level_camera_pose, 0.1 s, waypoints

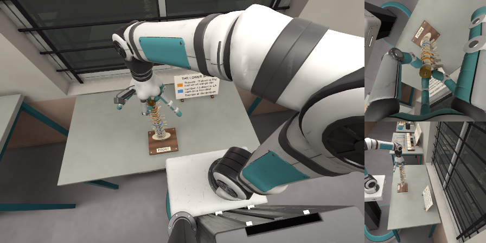R -115 474 332, 0 100 -1, 13 1 99, 31, tips 0 -23 133, 111 -36 131, 14 19 132, -14 19 132, -111 -36 131. Base. Camera 861, 0 88 48, 100 0 0
R471618333500600499513501599031t500500500i500500500m500500500r500500500l500500500 B500500500

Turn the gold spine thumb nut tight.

R471619333500600499451501587030i502499499l499500499
